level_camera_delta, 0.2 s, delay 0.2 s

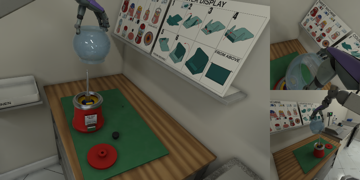R -159 172 728, 0 100 1, 64 -1 77, 93, tips 14 -11 121, 21 109 115, 4 109 121, -13 107 118, -29 101 98. Base. Camera 646, 6 51 86, 99 -12 0

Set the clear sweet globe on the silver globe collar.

R488523464499499500497t500522502i500493503m501490502r500497501 B500500500
